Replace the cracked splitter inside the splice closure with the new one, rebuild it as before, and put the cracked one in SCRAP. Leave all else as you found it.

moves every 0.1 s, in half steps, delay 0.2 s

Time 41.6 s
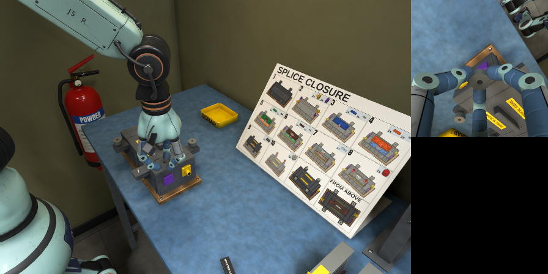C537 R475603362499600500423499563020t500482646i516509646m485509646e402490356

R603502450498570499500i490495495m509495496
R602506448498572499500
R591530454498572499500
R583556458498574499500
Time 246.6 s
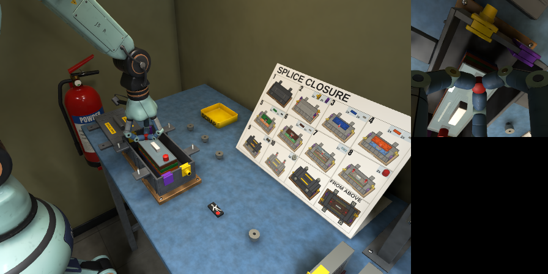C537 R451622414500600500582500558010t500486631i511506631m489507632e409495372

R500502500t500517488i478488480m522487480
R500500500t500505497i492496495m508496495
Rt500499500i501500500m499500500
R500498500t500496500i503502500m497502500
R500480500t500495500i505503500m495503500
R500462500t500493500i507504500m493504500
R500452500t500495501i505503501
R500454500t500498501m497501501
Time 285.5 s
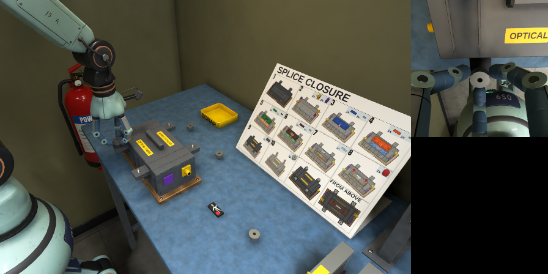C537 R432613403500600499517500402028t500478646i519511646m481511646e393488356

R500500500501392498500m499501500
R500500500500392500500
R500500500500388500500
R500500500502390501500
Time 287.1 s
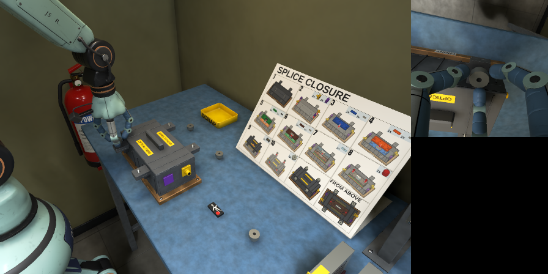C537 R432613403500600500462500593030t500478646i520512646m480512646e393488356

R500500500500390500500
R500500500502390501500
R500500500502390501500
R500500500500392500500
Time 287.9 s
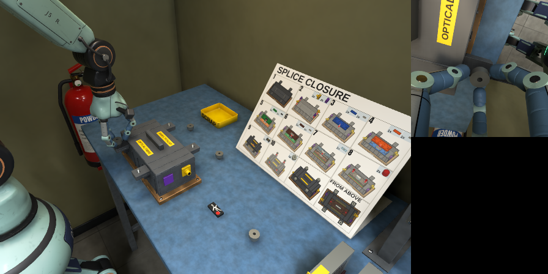C537 R432613403500600500412500453030t500478646i520512646m480512646e393488356

hold
hold
R500502500t500504500i497498500m504498500
R500504500
Ri497498500m504498500
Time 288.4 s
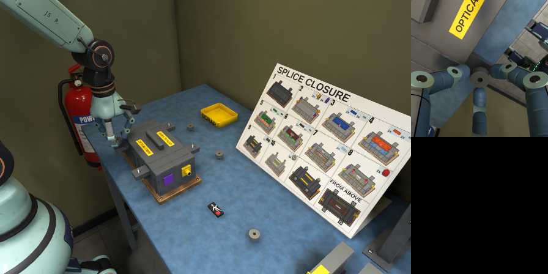C537 R432613403501600500422500437030t500478646i520512646m480512646e393488356

R500502500499508502500t500504500i501500500m504497500
R500502500499546502500t500499500m504497500
R500500500500588500500t500502499i496498498m503498498
R500500500500606500500t500507497i490495496m508494495
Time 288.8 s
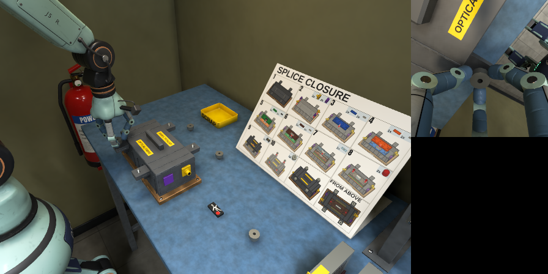C537 R432613403500600500421500439023t500481646i518510646m484510647e393488356

R501500498500608500500t500512494i484491492m513490491
R501500498500610500500t500514493i484491491m515488490
R500500500498610499500t500513494i485491492
R500500500498610499500i486491492
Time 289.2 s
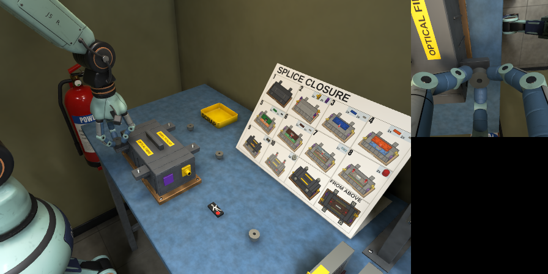C537 R432614403500600500400500509020t500482646i516509645m486510646e393488356

R500500500500608500500
R500498500500610500500
R500500500500612500500
R500500500500612500500
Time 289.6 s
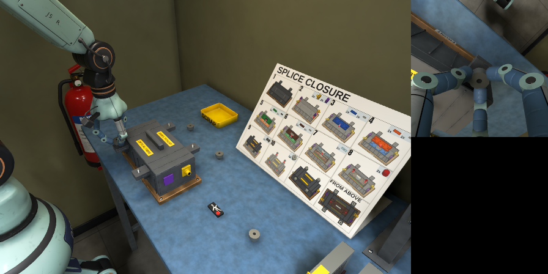C537 R432614403500600500431500573019t500482646i515509645m486510646e393488356

R498498499500610500500
R498500499500610500500i487491493m514488491
R498500499500612500500
R498500499500610500500
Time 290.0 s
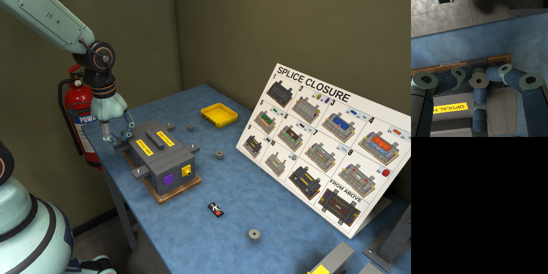C537 R432614403500600500519500598019t500482646i515509645m486509646e393488356

R498500499500610500500
R497500501500610500500
R497500501500610500500i487490493m513487491
R499500502500612500500
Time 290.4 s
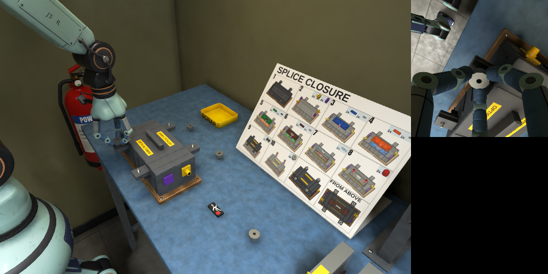C537 R432614403500600500586500551019t500482646i515509645m486509646e393488357

R499500502500612500500
R499500502500610500500
R499500502500612500500
R499500502500610500500i488489493
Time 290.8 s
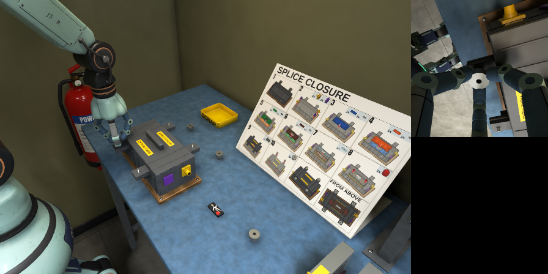C537 R432614403500600500598500481019t500482646i514509645m485509646e393488357

R499500502500612500500
R499500502500610500500
R499500502500610500500
R501500503498612499500
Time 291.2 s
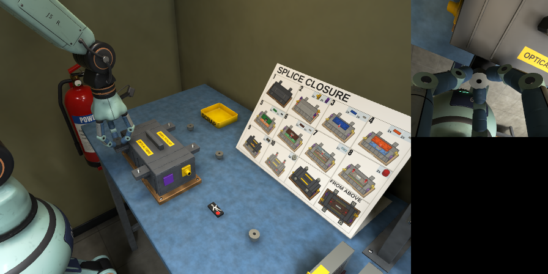C537 R432614402500600500541500409019t500482646i515509645m485509646e393488357

R501500503498602499500
R501500503500564500500
R501500503500522500500
Rt500514493i488489492m513487491
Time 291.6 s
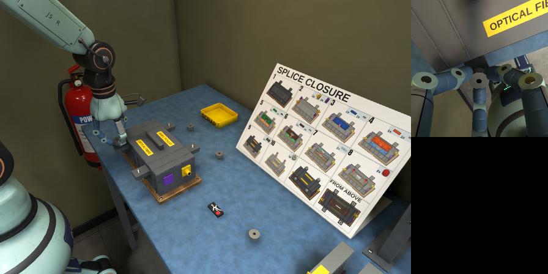C537 R432614402500600500462500408019t500482646i515509645m485509646e393488357

hold
Rt500511495i491492495m510490494
R502496501t500504498i497497498m504497498
R502494501502490501500t500499500i501501500m499501500
R501494503502452501500t500497500i503501500m497501500
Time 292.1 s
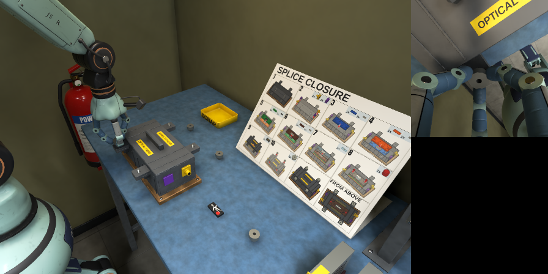C537 R432614403500600499453499412019t500482646i515509645m485509646e393488357

R502496501501410498500
R500500500501392498500
R500500500500386500500
R500500500500388500500i500501500m499501500
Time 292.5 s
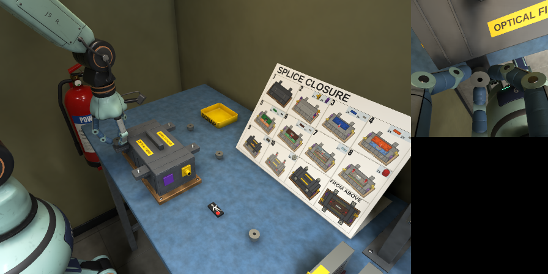C537 R432613403500600500486500401025t500479646i518510646m482510646e393488356

R500500500500386500500
R500500500500386500500i501501500
R500500500502386501500t500499500m499501500
R500500500502388501500i501501500
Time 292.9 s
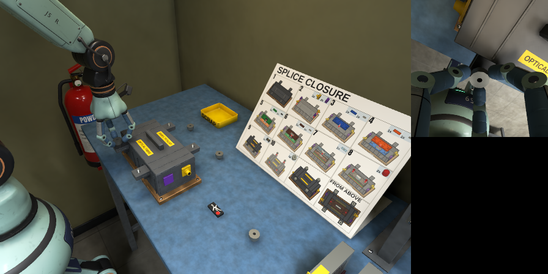C537 R432613403500600500566500425027t500479646i518511646m481511646e393488356

R500500500500388500500i501500501
R500500500500386500500t500499501i501500501
R500500500500388500500
R500500500500388500500
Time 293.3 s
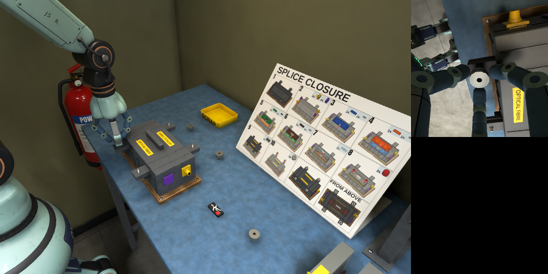C537 R432613403500600500600500502029t500478646i519511646m481511646e393488356

R500500500500388500500
R500500500500386500500
R500500500500388500500
R500500500500388500500
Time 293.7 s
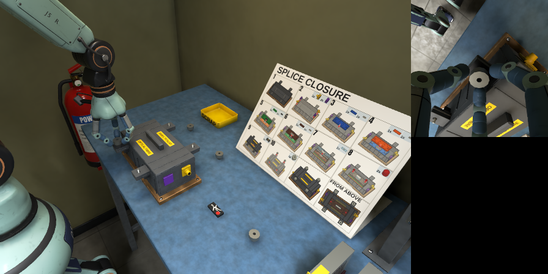C537 R432613403500600500564500577030t500477647i520511647m480511646e393488356

R500500500500388500500
R500500500500388500500
R500500500500386500500
R500500500500386500500
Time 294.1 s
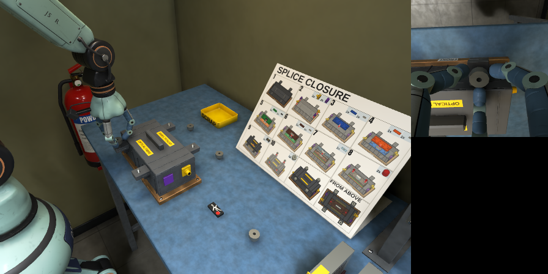C537 R432613403500600500484500599030t500477647i520511647m480511646e393488356

R500500500502388501500
R500500500502388501500
R500500500500388500500
R500502500500388500500
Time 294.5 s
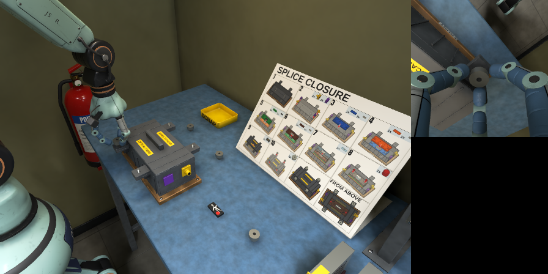C537 R432613403500600500414500551030t500477647i520511647m480511646e393488356

R500504500500396500500
R500502500501436498500
hold
R500500500500496500500t500499500
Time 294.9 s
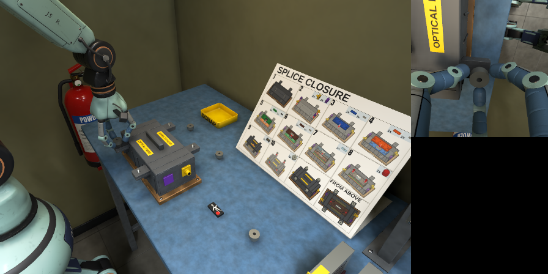C537 R432613403500600500404499472030t500477647i520511647m480511646e393488356

hold
hold
Rt500505500i495498500m504498500
hold
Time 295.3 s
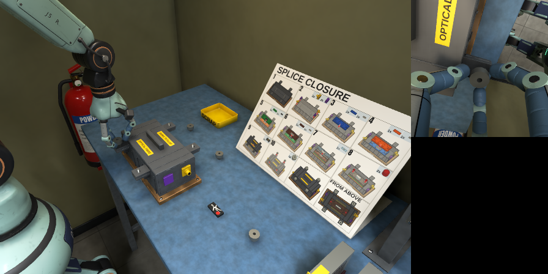C537 R432613403500600500408500462030t500477647i520511647m480511646e393488356

Rt500505500i495497500m504498500
Rt500500499i499500500m504497500
Rt500503499i496498498m502498499
Rt500509496i489494494m509495495
Rt500512495i486492492m512493493
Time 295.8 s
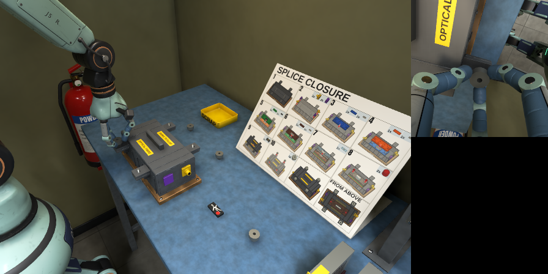C537 R432613403500600500407500462021t500482647i516510647m485509646e393488356

Ri487492493
R500500500500508500500t500510496
R500500500500544500500
R500500500500584500500
R500500500500602500500
R500500500500604500500t500511495i486491493m512491493
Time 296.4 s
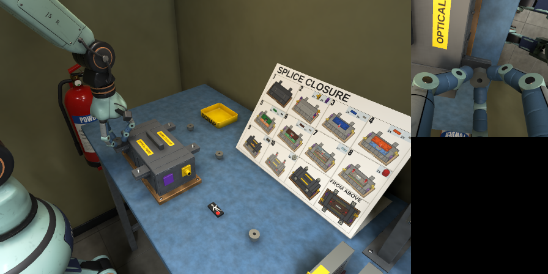C537 R432614403500600500403500475020t500482646i516509646m485510646e393488356

R500500500500604500500t500513494i484490491m513490492
R500500500499606502500t500514493i483489490m515489491
R500500500499606502500
R500500500500606500500
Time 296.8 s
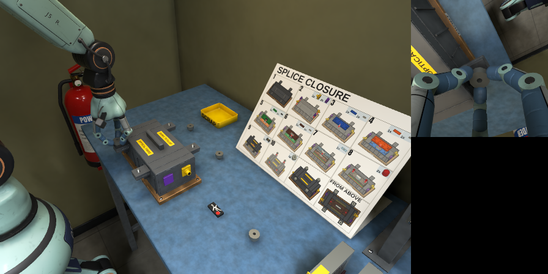C537 R432614403500600500414500551019t500482646i516509646m485509646e393488356

R500500500500604500500
R500500500500604500500
R500500500500604500500
R498500499500606500500
